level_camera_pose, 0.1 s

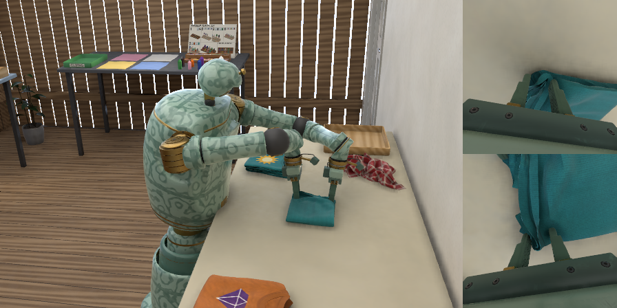R 229 893 1658, 11 98 -15, -20 -13 -97, 33. L 357 895 1631, -13 99 -10, -20 -12 -97, 33. Base. Camera 919, -1 40 92, 100 3 0
R557723665511598485480487403033 L589724658487599490480488403033 B500500500

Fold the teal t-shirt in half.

R558722666511598482481485403048 L590723660487598487480485403048
